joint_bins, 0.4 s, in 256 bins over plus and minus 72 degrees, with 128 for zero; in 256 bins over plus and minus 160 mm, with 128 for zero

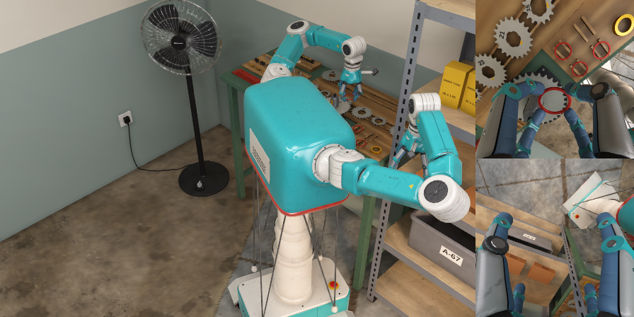R joints 86 93 -41 137 -51 102 163, 254 -298 260, 0 0 -100, 0 100 0, 126, tips 0 -73 123, 72 0 123, 0 72 123, -72 0 123. L joints 75 71 -52 129 -78 99 8, 348 248 157, 0 0 -100, 37 -93 0, 40, tips 0 26 122, 26 0 122, 0 -27 123, -27 0 123. Torso joints 416. Base. Camera -532 -1231 1263, 20 74 -64, 95 -31 -7

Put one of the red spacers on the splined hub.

128 128 128 128 128 128 128 255 128 128 128 128 128 128 128 128 128 128 128 128 120 146 134 136 132 124 118 50 128 128 128 128 128 128 128 128 128 128 128 128 128 128 128 128
